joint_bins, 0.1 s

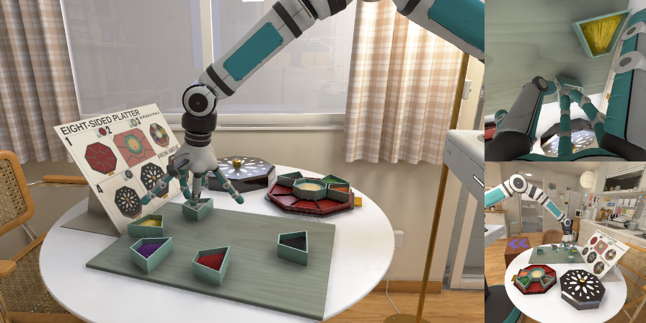R joints -8 49 81 -10 41 74, 732 65 815, 19 -9 -98, 50 -85 18, 16, tips 0 -16 147, 113 -37 129, 10 13 147, -9 13 146, -112 -36 130. Torso joints 616. Base. Camera 385 729 1138, 30 -91 -30, -95 -30 -2

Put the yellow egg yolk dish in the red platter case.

123 138 109 126 141 146 26 128 128 128 128 128 128 128 128 128 128 128 128 128 128 128 128 128 128 128
